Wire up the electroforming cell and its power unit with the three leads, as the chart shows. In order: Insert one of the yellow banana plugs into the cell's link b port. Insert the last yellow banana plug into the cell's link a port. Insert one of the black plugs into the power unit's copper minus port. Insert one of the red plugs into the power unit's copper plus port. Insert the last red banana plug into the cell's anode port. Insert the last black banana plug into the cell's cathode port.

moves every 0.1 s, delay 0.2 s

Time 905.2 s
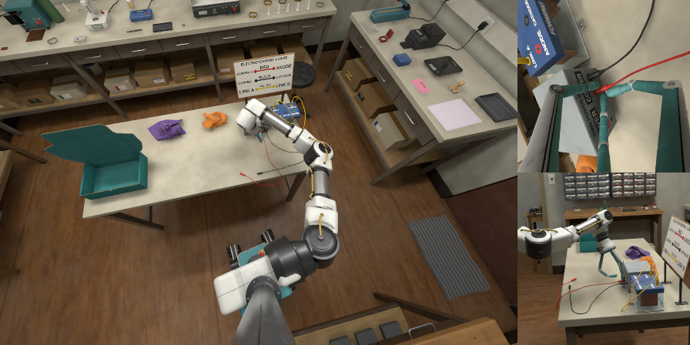C567 R501737419524588541437546437017t500484700i512507667m487508700e562678345

R502501491
R504503487
R504503487
R503502489
hold
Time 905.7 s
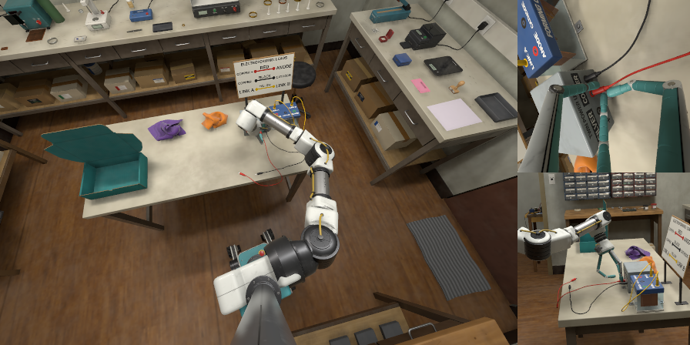C567 R502738416524588541437546437017t500484700i512507667m487508700e564678345

hold
hold
hold
Rt500509500m508495500
hold
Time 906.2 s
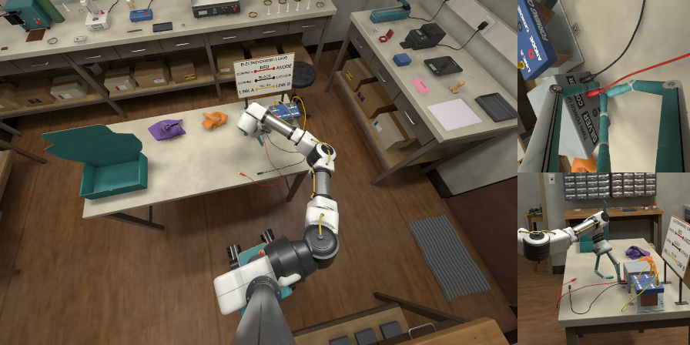C567 R502739415523588541437546437017t500484700i512507667m487508700e565679344

hold
Rt500507499m506495499
Rt500510497m508493497
Rt500512496m511490496
